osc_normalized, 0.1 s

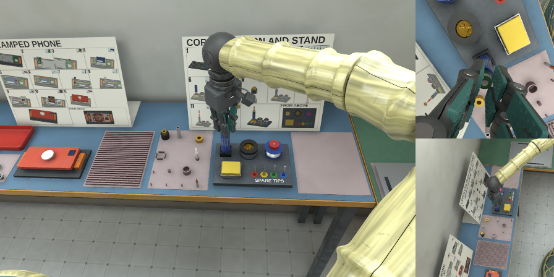R 696 85 135, -1 0 -100, -95 31 1, 13. Camera 181 -227 755, 54 39 -74, 52 -85 -7

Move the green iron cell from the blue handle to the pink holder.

[-0.001, -0.005, 0.078, 0.000, 0.000, 0.000, 1.00]
